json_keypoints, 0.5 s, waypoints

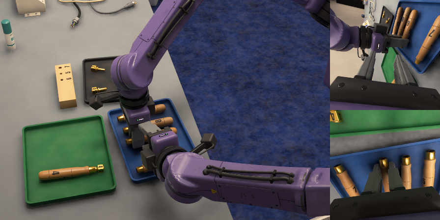R 582 -267 22, 0 0 -100, -10 -100 0, 19. L 594 -157 131, 0 -94 -34, 0 34 -94, 42. Camera 901 636 976, -30 -68 -67, -91 41 -1
{"right": {"points": [582.7, -266.7, 141.7, 584.3, -247.3, 21.7, 580.5, -286.0, 21.7]}, "left": {"points": [594.6, -43.9, 172.6, 594.4, -146.1, 102.6, 594.4, -167.2, 160.4]}}

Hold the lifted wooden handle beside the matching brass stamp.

{"right": {"points": [603.2, -265.3, 198.2, 605.2, -229.4, 83.2, 604.1, -248.9, 78.9]}, "left": {"points": [594.4, -43.8, 173.0, 594.4, -146.0, 103.1, 594.3, -167.1, 160.9]}}
